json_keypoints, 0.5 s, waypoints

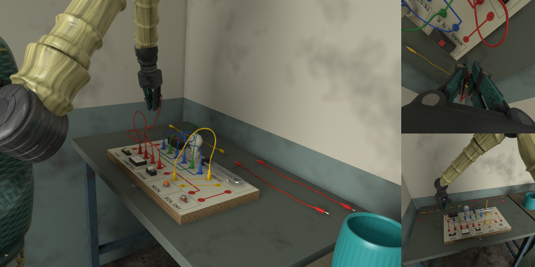R 800 -27 200, 27 2 -96, -7 100 0, 11. Base. Camera -362 -818 566, 85 42 -33, 46 -89 5
{"arm": {"points": [768.5, -29.6, 315.7, 801.5, -42.3, 200.1, 799.5, -11.8, 200.2]}, "base": [0.0, 0.0, 0.000]}

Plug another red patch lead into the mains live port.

{"arm": {"points": [728.3, -63.5, 215.6, 770.5, -65.7, 102.9, 766.7, -45.8, 102.9]}}
